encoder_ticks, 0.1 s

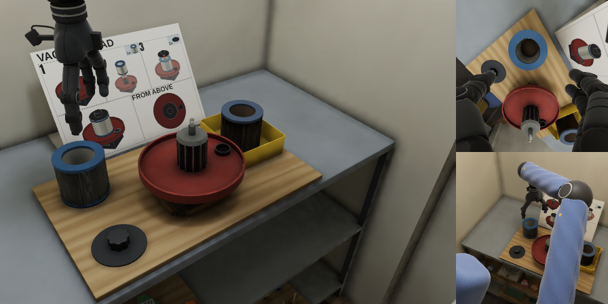R joints 120 -6 -126 69 -64 42 -158, 868 166 245, -1 0 -100, 80 -60 -1, 128, tips 0 -76 177, 15 75 178, -15 74 178. Torso joints 616. Base. Camera 116 386 679, 63 -50 -59, -59 -80 5
3412,1979,613,2831,1324,2526,250,128,0,-76,177,15,75,178,-15,74,178,616,0,0,2048

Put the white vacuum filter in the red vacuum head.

3380,1946,611,2799,1337,2511,264,129,0,-77,177,15,75,178,-15,75,178,616,0,0,2048
